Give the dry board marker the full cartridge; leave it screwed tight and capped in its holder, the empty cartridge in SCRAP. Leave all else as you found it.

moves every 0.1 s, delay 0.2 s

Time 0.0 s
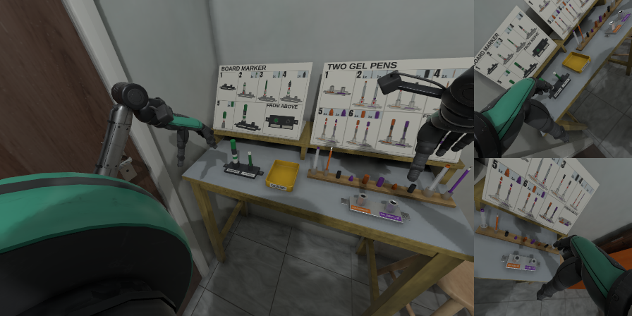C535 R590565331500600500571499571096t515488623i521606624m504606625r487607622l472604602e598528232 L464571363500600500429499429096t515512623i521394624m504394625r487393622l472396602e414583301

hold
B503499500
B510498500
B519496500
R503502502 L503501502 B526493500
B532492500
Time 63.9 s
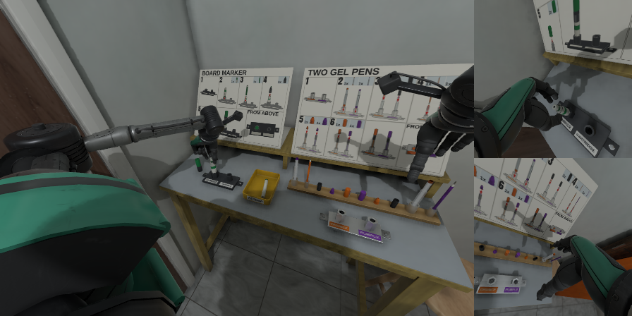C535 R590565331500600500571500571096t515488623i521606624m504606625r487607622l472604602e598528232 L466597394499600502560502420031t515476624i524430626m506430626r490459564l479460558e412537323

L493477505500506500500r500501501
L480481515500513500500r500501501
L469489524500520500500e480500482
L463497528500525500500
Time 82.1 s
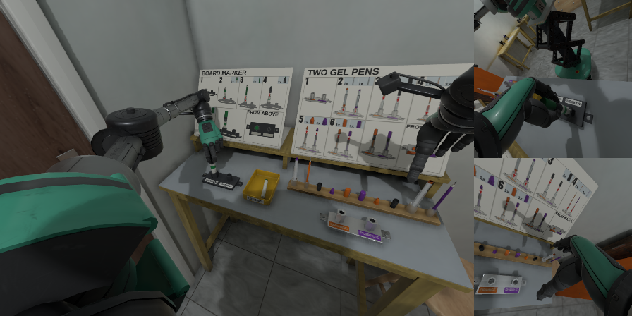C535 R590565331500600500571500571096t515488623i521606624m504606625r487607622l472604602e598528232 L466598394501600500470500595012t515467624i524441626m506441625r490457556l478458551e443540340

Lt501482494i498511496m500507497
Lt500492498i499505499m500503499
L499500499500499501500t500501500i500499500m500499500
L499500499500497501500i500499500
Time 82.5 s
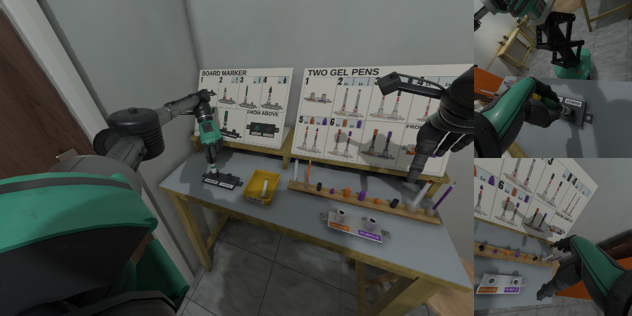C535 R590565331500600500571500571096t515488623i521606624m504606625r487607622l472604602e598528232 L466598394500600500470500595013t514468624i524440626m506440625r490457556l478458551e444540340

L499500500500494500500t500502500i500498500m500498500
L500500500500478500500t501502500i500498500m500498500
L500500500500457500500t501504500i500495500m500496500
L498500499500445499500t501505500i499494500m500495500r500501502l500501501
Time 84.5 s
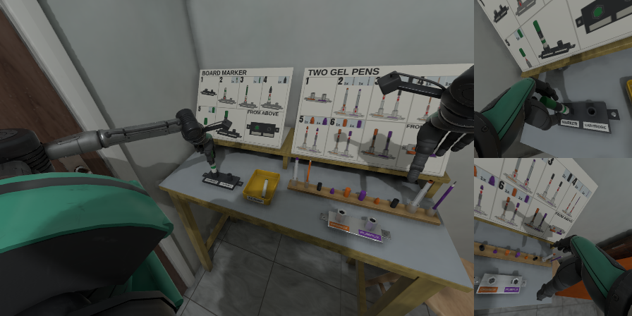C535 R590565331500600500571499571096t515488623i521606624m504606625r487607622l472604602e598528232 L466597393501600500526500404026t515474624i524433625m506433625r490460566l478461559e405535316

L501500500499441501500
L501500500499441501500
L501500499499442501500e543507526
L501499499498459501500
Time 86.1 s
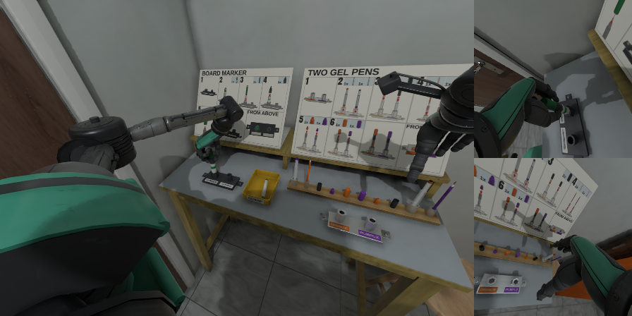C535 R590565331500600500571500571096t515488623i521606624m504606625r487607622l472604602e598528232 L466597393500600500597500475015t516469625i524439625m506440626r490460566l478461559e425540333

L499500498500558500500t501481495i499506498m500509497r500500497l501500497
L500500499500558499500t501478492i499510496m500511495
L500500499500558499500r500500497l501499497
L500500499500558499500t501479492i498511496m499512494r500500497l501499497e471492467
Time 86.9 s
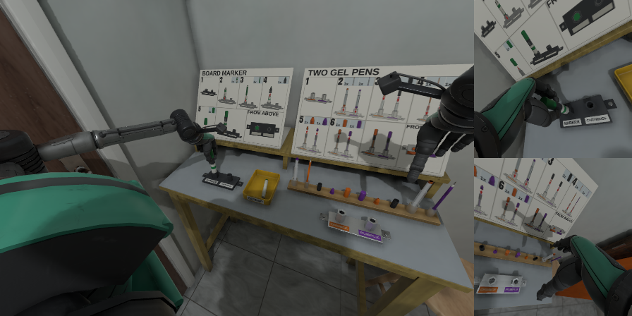C535 R590565331500600500571500571096t515488623i521606624m504606625r487607622l472604602e598528232 L466598393499600500468499405012t516466624i524439625m506440626r490460560l479460554e400533310

L499499501500538499500
L499500501500539499500r500499498l500499499
L499500501500540499500
L500500501500544500500
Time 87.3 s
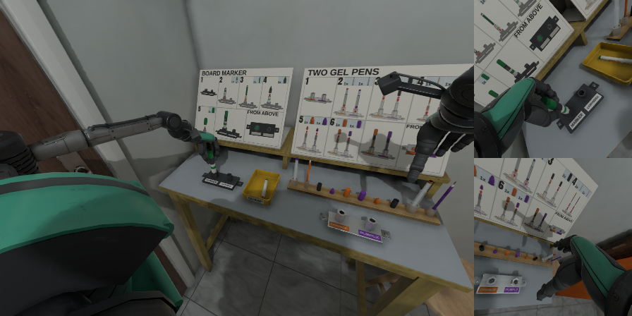C535 R590565331500600500571500571096t515488623i521606624m504606625r487607622l472604602e598528232 L466598393499600500417499444012t516466624i524439625m506440626r491460558l479460552e401534310

L500500500500549500500t500480493r499499499l500499499
L501500500500554500500
L501500501500557500500
L501499501500558501500t500479492r500498499
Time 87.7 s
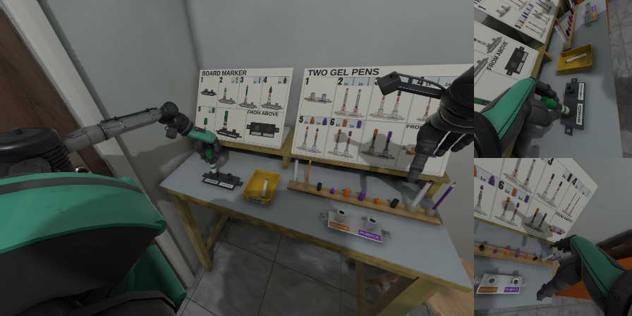C535 R590565331500600500571499571096t515488623i521606624m504606625r487607622l472604602e598528232 L466598393500600500400500503012t516466624i524439625m506440626r490459557l478459551e410537322

L500500500500558501500
L500500500500559501500e562503530
L500499500500558501500
L501498500501541502500
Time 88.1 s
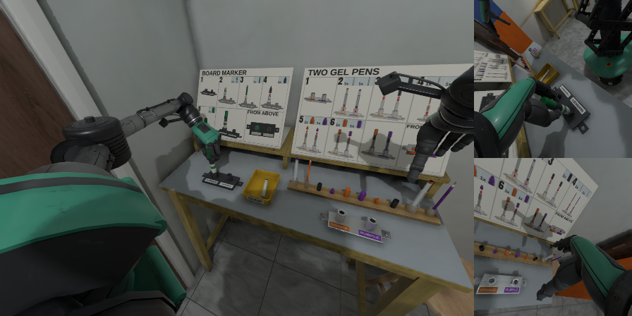C535 R590565331500600500571499571096t515488623i521606624m504606625r487607622l472604602e598528232 L466598393501600500437501578012t516466624i524439625m506440626r490457556l478458551e433540336

L500500499500518502500
hold
hold
hold
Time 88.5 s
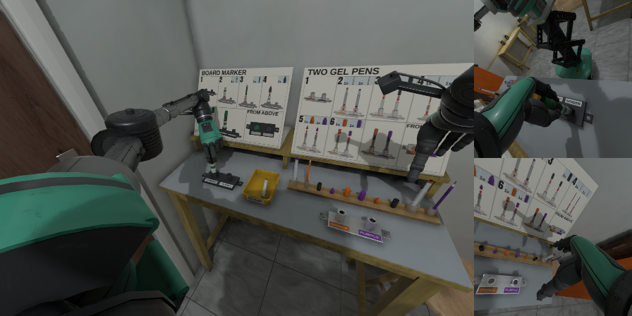C535 R590565331500600500571500571096t515488623i521606624m504606625r487607622l472604602e598528232 L466598393501600500469500595012t516466624i524439625m506440626r490457556l478458551e443540339

hold
Lt500486496i499507498m500508497
Lt500497499i500502499m500502499
L499500500500498501500t500501500i500499500m500499500
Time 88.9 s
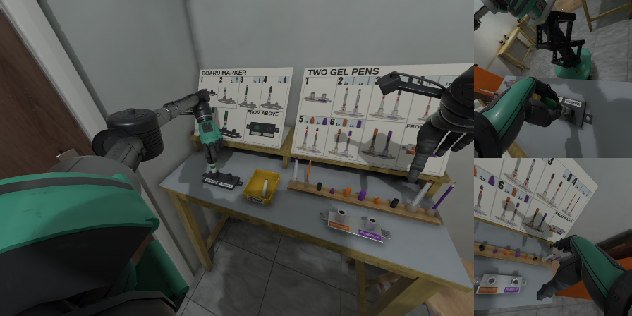C535 R590565331500600500571500571096t515488623i521606624m504606625r487607622l472604602e598528232 L466598393500600500469500595012t516466624i524439625m506440626r490457556l478458551e443540339

L500500500500492500500t500501500i500498500m500498500
L500500500500473500500t500501500i500498500m500498500
L499500500500454500500t500502500i500497500m500498500
L498500499500444499500t500506499i500495500m500493499r500501502l500501501
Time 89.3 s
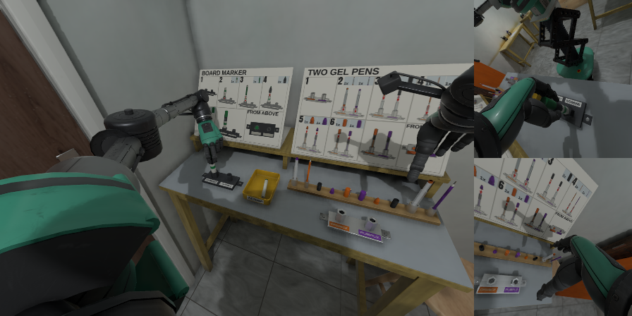C535 R590565331500600500571500571096t515488623i521606624m504606625r487607622l472604602e598528232 L466598394499600500453500588016t516469625i524437625m506438626r490457556l478458551e439540338

L498499499500441499500i499495500r500503503l501503503
L499498499500441499500t500503500i499498501m500496500r500502506l500502505
L500498499501442498500r500501504
L501499498501443498500i500501500m500501500r500500503l500500502e457492461
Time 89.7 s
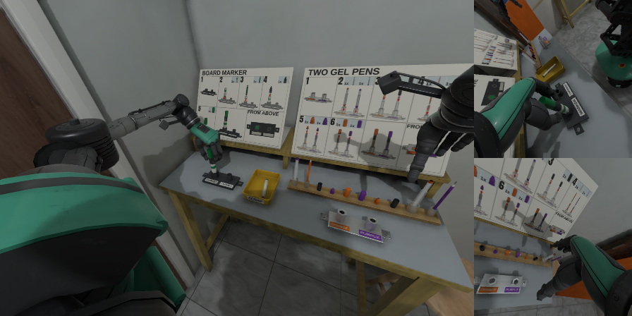C535 R590565331500600500571500571096t515488623i521606624m504606625r487607622l472604602e598528232 L465598394498600499403498524027t515474624i524432625m506432625r490460559l479461554e416538326

L500499498501446499500r500500502l501500502
L501499499501451498500r500500502
L501499499501457498500r500500502e484493479
L501499499500461499500r500500502l500500502
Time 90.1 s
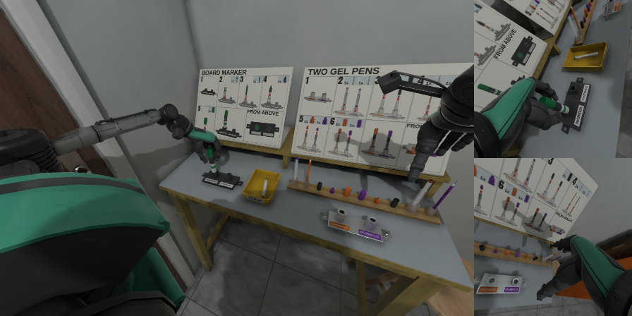C535 R590565331500600500571500571096t515488623i521606624m504606625r487607622l472604602e598528232 L465598393499600499414499448026t515474624i524433625m506432625r490460563l479461557e402534312

L501498500500462500500r500500502
L501500499500461500500r500500502l500500502
L501500500500461500500
L501500500500457500500
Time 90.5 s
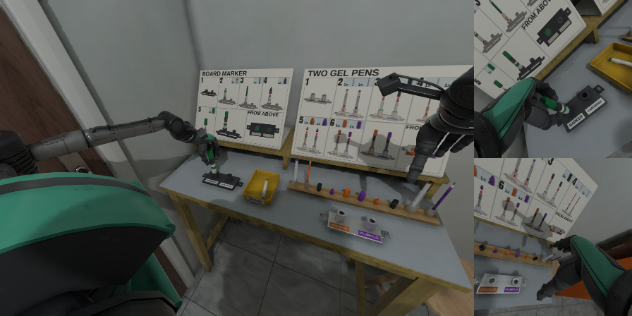C535 R591566331500600500571500571096t515488623i521606624m504606625r487607622l472604602e598528232 L466598393500600499463499407026t515474624i524433625m506432625r490460565l479461559e400532309

L501500500500451500500
L501500500500446501500
L501500501500443501500
L501500501500442501500
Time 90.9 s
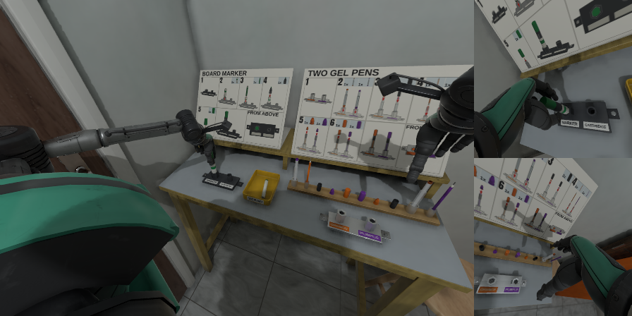C535 R591565331500600500571499571096t515488623i521606624m504606625r487607622l472604602e598528232 L466598393501600500524499403026t515474624i524433625m506432625r490460566l479461559e405534316

L501500500499441501500
L501500499498441501500
L501500499498442501500e544511527
L500500499499457501500
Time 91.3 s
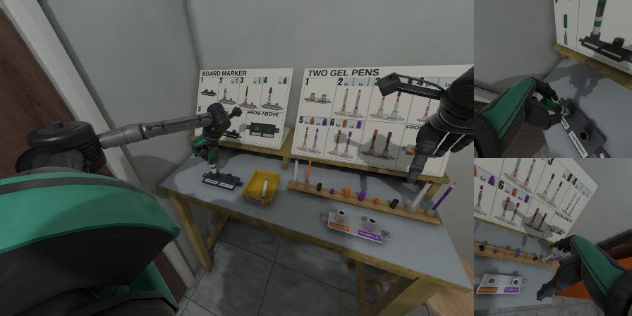C535 R591565331500600500571499571096t515488623i521606624m504606625r487607622l472604602e598528232 L466598394501600501593499465026t515474624i524433625m506432625r490460566l479461559e421540330

L501498499499479501500
hold
hold
hold
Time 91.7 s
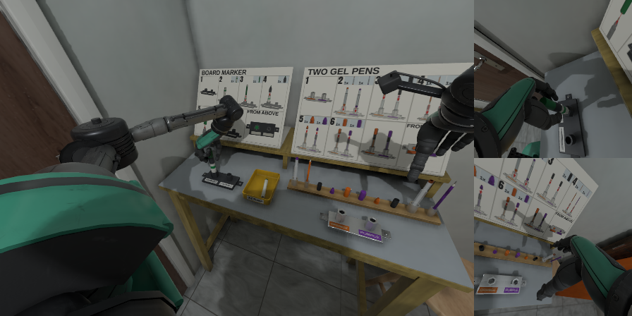C535 R590565331500600500571500571096t515488623i521606624m504606625r487607622l472604602e598528232 L466597393500600500600500493026t515474624i524433625m506432625r490460566l479461559e429541334

L500500500
Lt500496500i500503500m500503500
Lt500495500i500504500m500505500
L500500500500501500500t500495500i500504500
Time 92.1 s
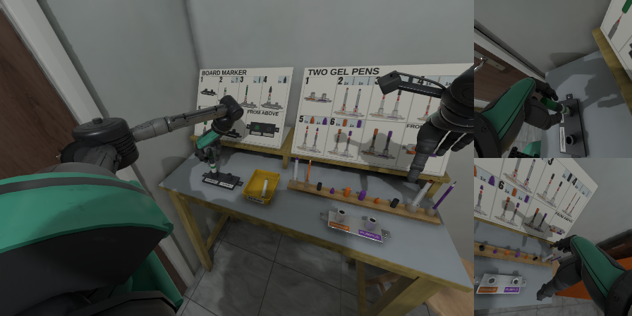C535 R590565331500600500571500571096t515488623i521606624m504606625r487607622l472604602e598528232 L466598393500600500600500493025t515473625i524433625m506433625r490460566l479461559e429541334

Lt500495500i500504500m500505500
L499500500500501500500t499495500i500504500m500505500
L499500500500502500500t499500500i500504500m500505500
L500500499500509500500t500497499i500501500m500501499
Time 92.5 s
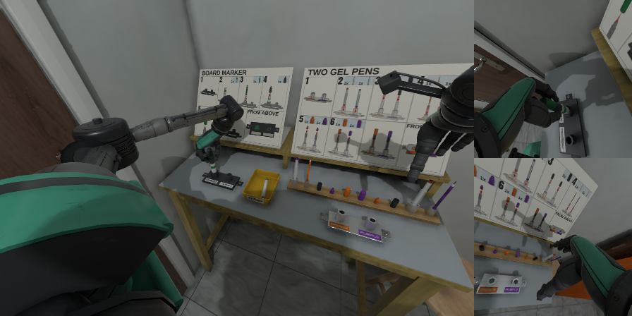C535 R590565331500600500571500571096t515488623i521606624m504606625r487607622l472604602e598528232 L466598393500600500600500491015t515468625i524438625m506438626r490460566l479461559e429541334

L500500499500529500500t501489497i499503499m500504498r500500499l500500499
L499500499500548500500t502479493i499506497m500506496r500500497l501500497
L499500499500556500500t502477492i498509497m499509496
L499500499501558500500t502479492i498510497m499510496r500500497
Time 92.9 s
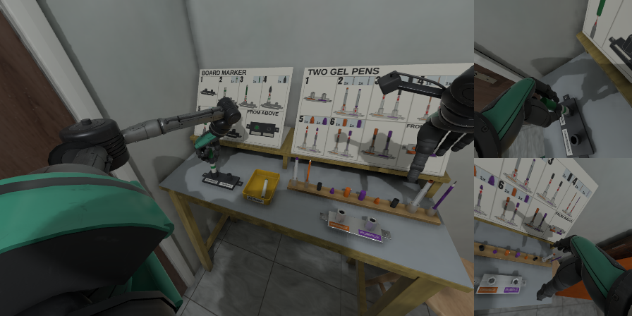C535 R590565331500600500571500571096t515488623i521606624m504606625r487607622l472604602e598528232 L466598393500600499589500454013t516467624i524439625m506439625r490460565l479461558e421540330

L499500499501558500500r500500497l501500498
L499500499500558499500i498511496l500500498
L499500499500557499500t500480493r500500497l500500498e473488468
L499500500500555499500r500500497l500500498
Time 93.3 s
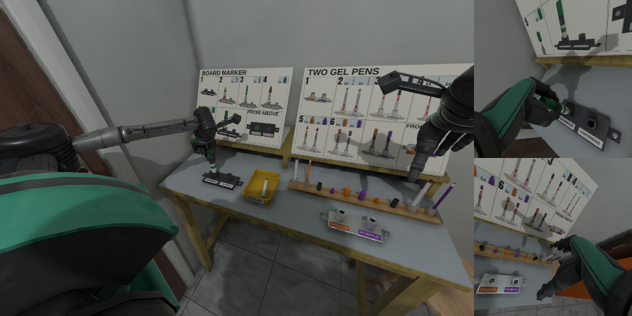C535 R590565331500600500571500571096t515488623i521606624m504606625r487607622l472604602e598528232 L466598393499600499524499403012t517466624i523438626m505439625r490460561l479461555e405534317

L499499500501548499500
L498499501501541499500r500499498l500499498
L498499501500538499500
L499499501500537499500
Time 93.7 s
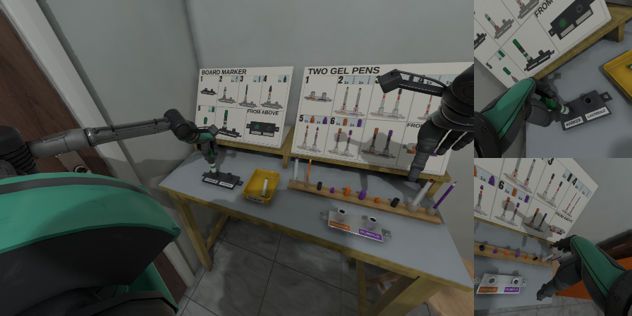C535 R590565331500600500571500571096t515488623i521606624m504606625r487607622l472604602e598528232 L466598393499600500453499411012t516466624i523439625m505439625r491460558l479461553e400531309

L500500501500538499500r499499498l500499499
L500500501500539499500
L500500501499545499500
L500500501499551500500r500498499l500499499
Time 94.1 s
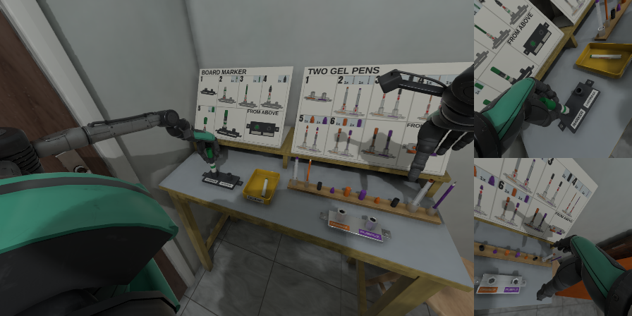C535 R590565331500600500571499571096t515488623i521606624m504606625r487607622l472604602e598528232 L465598393499600500413499450012t516466624i523439625m505439625r490458556l478459552e402533312

L500500501500556500500
L500499501500558500500
L501499501499558500500e553508538
L501500501499558501500
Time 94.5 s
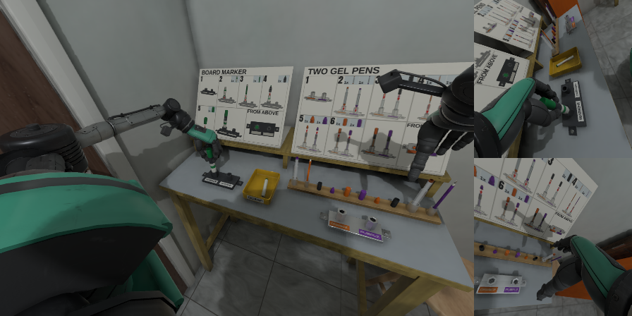C535 R590565331500600500571499571096t515488623i521606624m504606625r487607622l472604602e598528232 L465598393500600501404499527012t516466624i523439625m505439625r490457556l478458551e415538326

L501499501500559501500
L501499499499557502500
L502498499499539502500t499480492
hold
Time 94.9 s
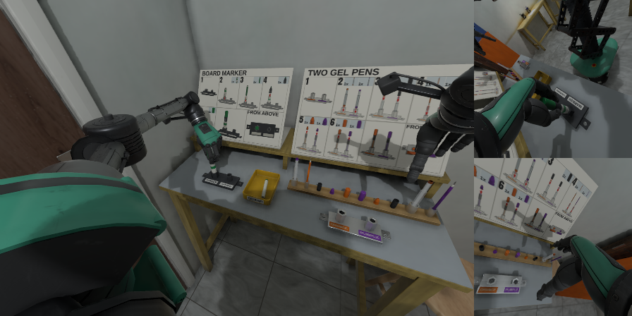C535 R590565331500600500571499571096t515488623i521606624m504606625r487607622l472604602e598528232 L465598394501600501456500590012t516466624i523439625m505439625r490457556l478458551e439541338

L499499500500503501500t499482493i499510497
Lt499486496i499508498m501507497
L500499499
hold
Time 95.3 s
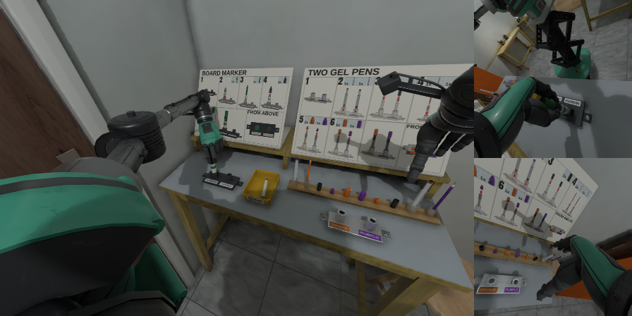C535 R590565331500600500571499571096t515488623i521606624m504606625r487607622l472604602e598528232 L466598394500600500470500595012t514466624i524439625m506439625r490457556l478458551e444541340

L500499500t501485495i499507498
hold
Lt501486495i499506498m499507497
Lt500494499i499503499m500503499
Lt500501500i499500500m501500500
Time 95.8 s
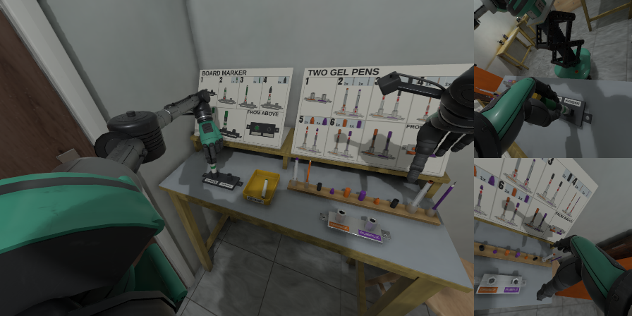C535 R590565331500600500571500571096t515488623i521606624m504606625r487607622l472604602e598528232 L466598394500600500469500595013t514467624i524439625m506439625r490457556l478458551e443541339

L500499500500498500500t500502500i500499500m500499500
L500500500500495500500t500502500i500498500m500498500
L499500500500477500500t500502500i500498500m500498500e480496495
L499500499500457500500t500504500i500495500m500495500
L498500499500445499500t500505500i500495500m500495500r500501502l500501501
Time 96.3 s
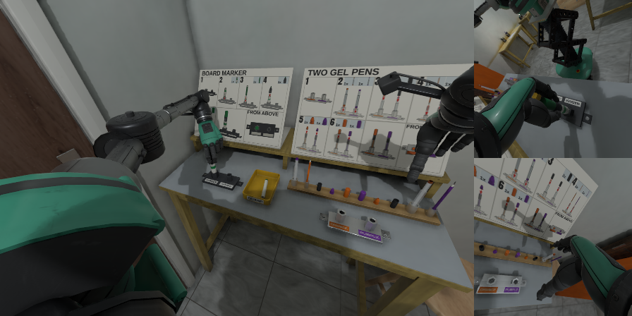C535 R590565331500600500571500571096t515488623i521606624m504606625r487607622l472604602e598528232 L466598394499600500456499590018t514470625i524437626m507436626r490457556l478458551e440541339

L499500499500441499500t501504500m500497500r500502506l501502505
L499499498500441498500t501502500i500499500r500502504l500502504
L500498498500441498500r500502507l501501506
L500498499500443498500
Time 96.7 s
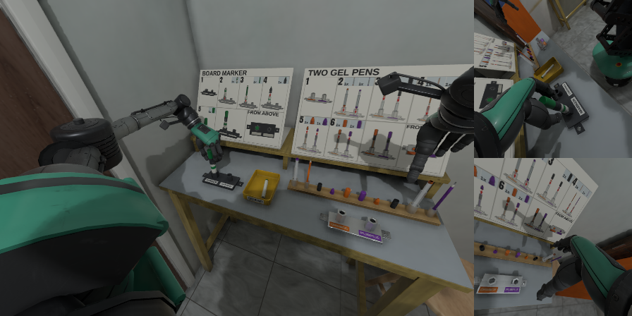C535 R591565331500600500571500571096t515488623i521606624m504606625r487607622l472604602e598528232 L466599394498600500404498529027t515474625i524433626m507432626r490459560l478460554e417539327

L500499499501445499500r500501505l501501504e466492465
L500499498501450499500r500500502l500500502
L502498499501456498500
L501499499501460499500r500500501
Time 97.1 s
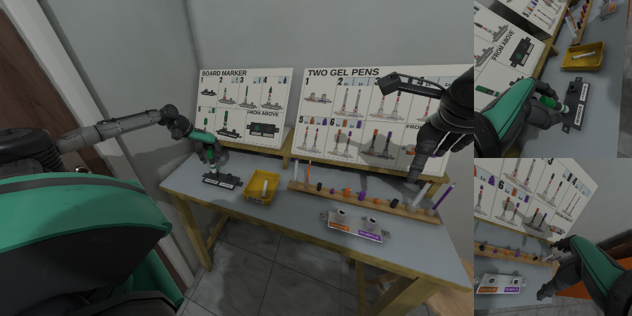C535 R590565331500600500571500571096t515488623i521606624m504606625r487607622l472604602e598528232 L465598393499600499413499451027t515474625i524433626m507432626r490460565l479461559e402535313

L501499499501462499500
L502499499500462500500
L502499500500461500500e502501503
L501500500500457500500
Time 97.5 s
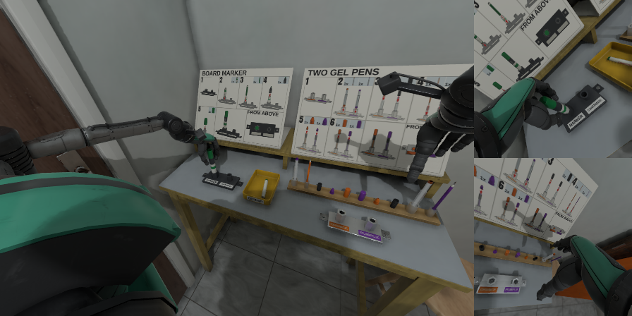C535 R590565331500600500571500571096t515488623i521606624m504606625r487607622l472604602e598528232 L466598393500600499453499412027t515474625i524433626m507432626r490460566l478461559e400530309

L501500500500452500500
L501500501500447500500
L501500501500444500500
L501500501499442501500
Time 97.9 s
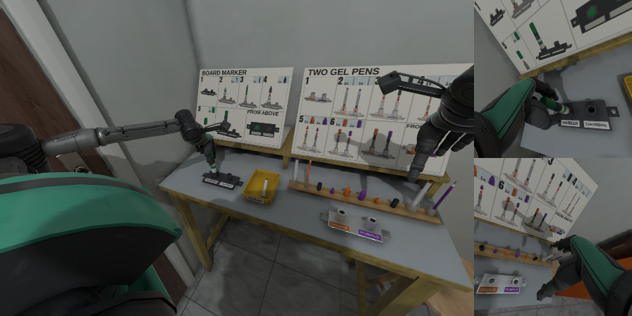C535 R590565331500600500571499571096t515488623i521606624m504606625r487607622l472604602e598528232 L466598393501600500520500402027t515474625i524433626m507432626r490460566l478461559e404533315

L501500500499441501500
L501500499499441501500
L501500499499442501500e543512527
L501499499498453501500
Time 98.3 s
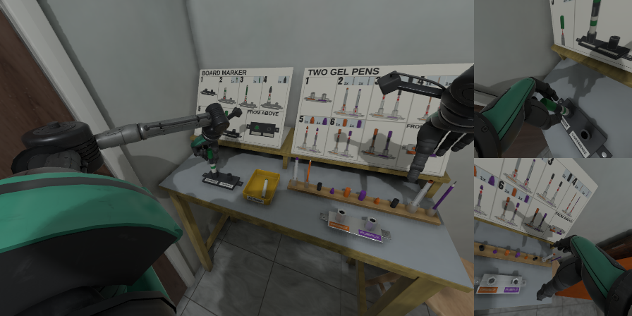C535 R590565331500600500571499571096t515488623i521606624m504606625r487607622l472604602e598528232 L466598393501600501592499460027t515474625i524433626m507432626r490460566l478461559e419540329

L501498499499475501500
L500500498499492501500
hold
hold
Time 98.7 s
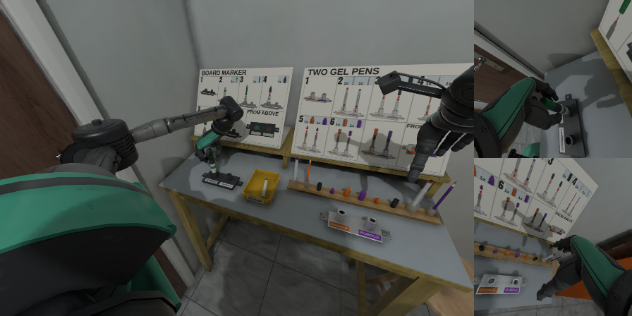C535 R590565331500600500571500571096t515488623i521606624m504606625r487607622l472604602e598528232 L466598393500600501600500492027t515474625i524433626m507432626r490460566l478461559e429542334

Lt500493500i500506500m499506500
hold
Li500506500m500506500
L500499500499501499500t500494500i500506500m500506500
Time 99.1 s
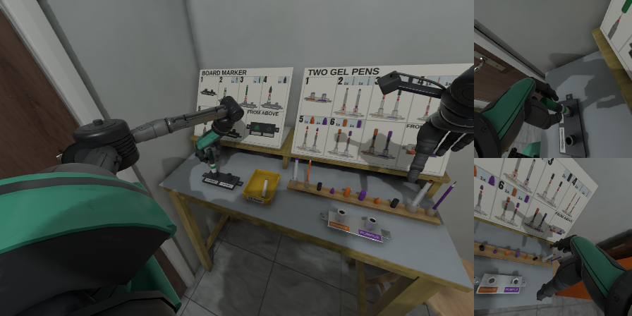C535 R590565331500600500571500571096t515488623i521606624m504606625r487607622l472604602e598528232 L466598393500600500600500492018t515470625i524437626m506436626r490460566l478461559e429542334

L500499500500503499500t500499499i500502499m500506499
L500500500500508500500t501489496i499505498m500505497r500500499
L499500499500527500500t502478492i498509496m500508495r500500497l501500498
L499500499500548500500t503470488i497512495m499510494
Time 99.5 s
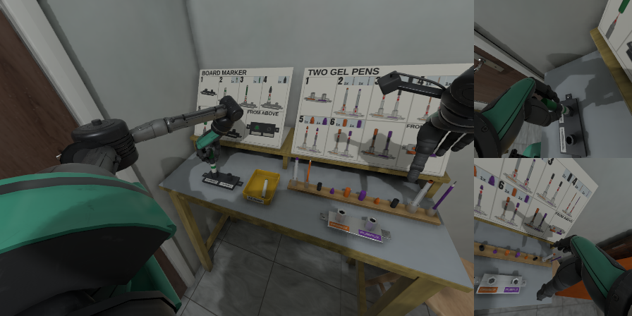C535 R590565331500600500571500571096t515488623i521606624m504606625r487607622l472604602e598528232 L466598393500600500599500487014t515469625i524440625m506440626r490460566l478461559e428542334

L499500499500558500500t502472489i497513495m499511495r500500497l501500497
L499500498500560500500t502474489r500500497
L499500499501560500500i498514495r500500497l500500498
L499500499501559500500r500500497l500500498
